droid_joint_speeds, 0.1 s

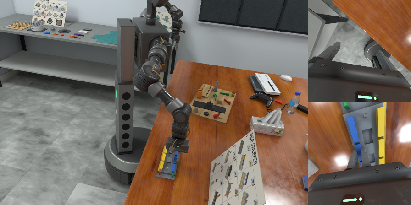R joints 86 121 -118 88 -59 3 -7, 48 -739 30, 0 0 -100, -90 43 0, 13. L joints -33 127 10 120 -50 13 139, 401 477 192, 0 0 -100, 0 -100 0, 110. Torso joints 702. Base. Camera -354 -1650 975, 23 82 -53, 97 -23 7

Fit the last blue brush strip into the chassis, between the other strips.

[-0.01, 0.00, 0.02, 0.00, -0.01, 0.01, 0.01, 0.78, 0.00, 0.00, 0.00, 0.00, 0.00, 0.00, 0.00, 0.00, 0.000, 0.000, 0.000, 0.00]
